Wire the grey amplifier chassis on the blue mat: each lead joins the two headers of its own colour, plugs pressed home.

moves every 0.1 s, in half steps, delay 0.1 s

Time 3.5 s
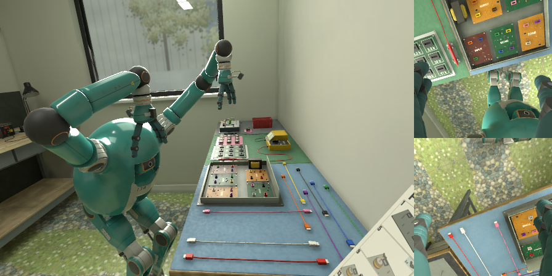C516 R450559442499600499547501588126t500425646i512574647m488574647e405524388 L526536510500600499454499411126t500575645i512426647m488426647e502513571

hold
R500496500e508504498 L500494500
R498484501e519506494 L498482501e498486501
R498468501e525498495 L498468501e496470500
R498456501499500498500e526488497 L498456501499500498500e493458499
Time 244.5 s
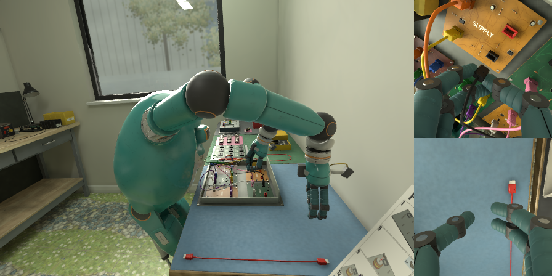C516 R569598382498600498482497402020t500481646i512518646m488518646e504511369 L547607486468591525527534410000t500507643i512486648m488504642e559523538

R502560443505494497500e503524494
R501556461e512522500
R502544476
R500536484
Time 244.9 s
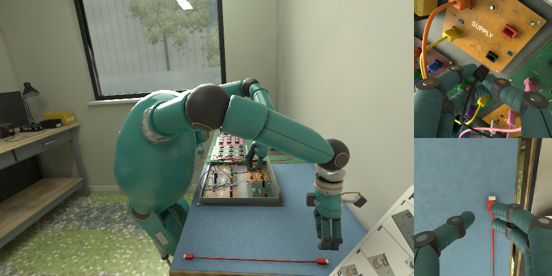C516 R570611370500600501486501401020t500481646i512518646m488518646e503517366 L547607485468591525527534410000t500507643i512486648m488504642e559523538

R501518490
hold
hold
hold
L502506499506500499500
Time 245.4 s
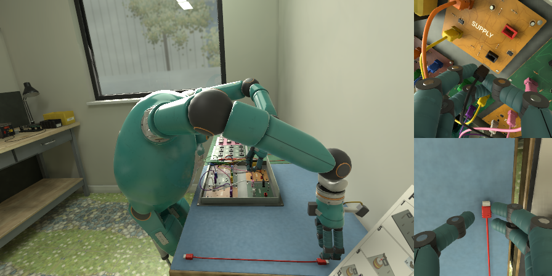C516 R570614369500600501486501401020t500481646i512518646m488518646e505519366 L547607485468591525527534410000t500507643i512486648m488504642e559523538

L501512497511500499500
L500514496512500498500
L501512497512500498500
L502512499510500497500
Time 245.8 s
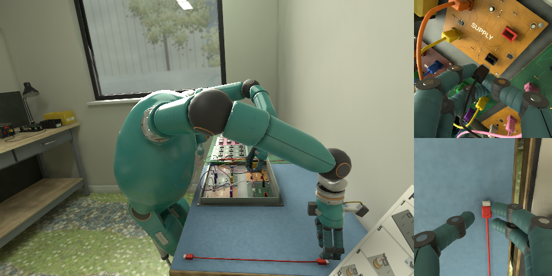C516 R570614369500600501486501401020t500481646i512518646m488518646e505519366 L547609485469590531528540413000t500507643i512486648m488504642e558525534

L499514498506500499500
L499514498
L500512500
L501510502
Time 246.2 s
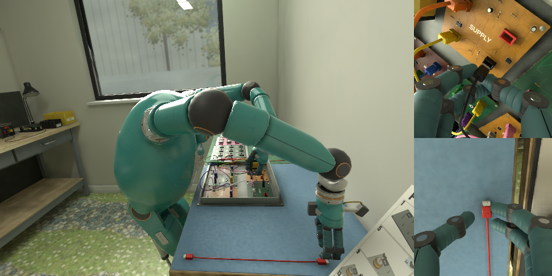C516 R570614369500600501486501401020t500481646i512518646m488518646e505519366 L547612485470588536528544415000t500507643i512486648m488504642e558527530

L500512500
L500514500
L501516502
L499520503
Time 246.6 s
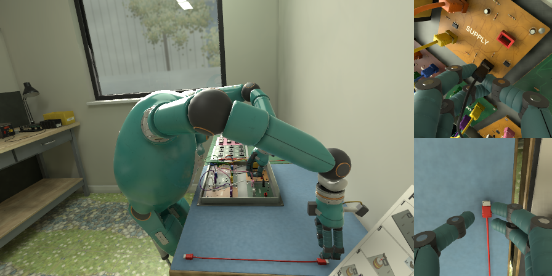C516 R570614369500600501486501401020t500481646i512518646m488518646e505519366 L547614485470588536528544415000t500506642i512485648m488504642e558528530

L499524503
L499526503
L499528503t500476485
L500526504
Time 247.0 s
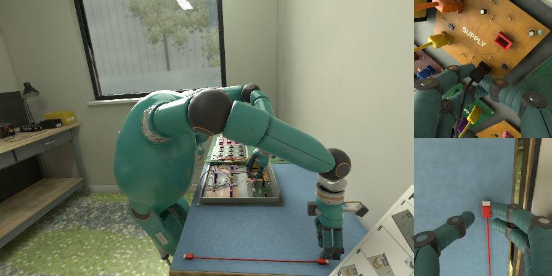C516 R570614369500600501486501401020t500481646i512518646m488518646e505519366 L547616485470588536528544415000t500504641i512483648m488504641e558530529

Lt500480488
hold
L498520508
R500500500 Lt500483490i500534484m500511493
R496508498 L498516508t500488494i500530487m500507496
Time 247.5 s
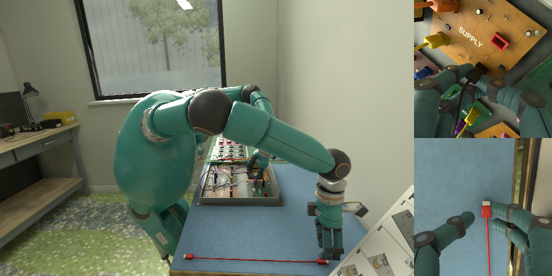C516 R570614369500600501486501401020t500481646i512518646m488518646e505519366 L548616484470588536528544415000t500501639i512481649m488504641e558530529

R493518495497500499500 L498510508t500492496i500527489m500504498
R493524495 L499506507t500494498i500525491m500503499
R495524498 L498502505t500494498i500523491m500502499
R497520499 L498500505t500499500i500518493m500497501
